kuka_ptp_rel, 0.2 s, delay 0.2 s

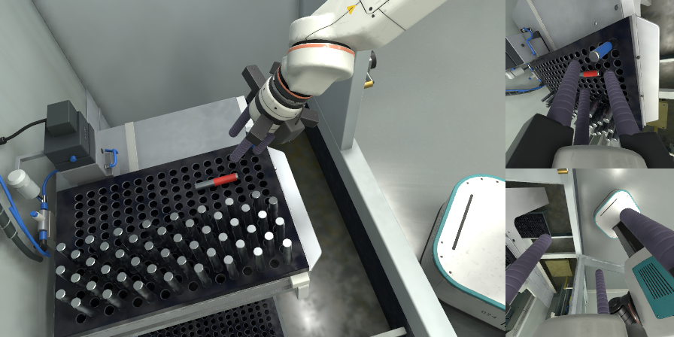R joints 136 17 80 100 100 107 -135, 431 63 291, 0 0 -100, 0 -100 0, 116. L joints 143 11 -26 96 28 -19 84, 687 548 90, 46 23 -86, -70 -50 -51, 44. Torso joints 791. Camera 413 882 660, 34 -44 -83, -86 -50 -9

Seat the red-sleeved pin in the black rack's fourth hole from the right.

R: PTP_REL {A1 -0.05, A2 0.12, A3 -0.01, A4 0.16, A5 -0.02, A6 -0.10, A7 0.07}
L: PTP_REL {A1 -3.29, A2 5.23, A3 3.84, A4 -9.97, A5 -4.22, A6 -14.17, A7 -2.66}
L: GRIP(47.3)
